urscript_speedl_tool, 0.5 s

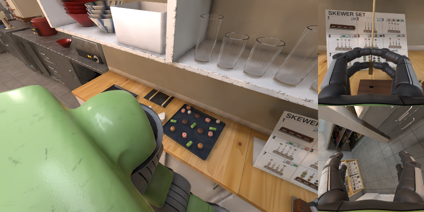R 477 574 -509, -6 66 -75, -40 67 62, 126, tips 18 -74 147, 18 74 147, -18 74 147, -18 -74 147. L 586 533 83, 60 1 80, 80 0 -60, 0, tips 19 6 130, 18 -5 130, -18 -10 131, -18 12 131. Base. Head 58 45. Camera 673, 0 70 71, 100 0 0

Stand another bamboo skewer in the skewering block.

speedl(in_tool([0.001, 0.000, 0.000, 0.00, 0.00, 0.00]), a=5) # right
rq_move(0) # right
set_thumb([0.000, 0.000, 0.000]) # right
set_index([0.000, 0.000, 0.000]) # right
set_middle([0.000, 0.000, 0.000]) # right
set_ring([0.000, 0.000, 0.000]) # right
speedl(in_tool([0.000, 0.000, -0.001, 0.00, 0.00, 0.00]), a=5) # left
rq_move(255) # left
set_thumb([0.000, 0.000, 0.000]) # left
set_index([0.000, 0.000, 0.002]) # left
set_middle([0.000, 0.000, 0.000]) # left
set_ring([0.000, -0.002, -0.002]) # left
set_base([0.040, -0.141, 0.004])
set_head([0.00, 0.00])
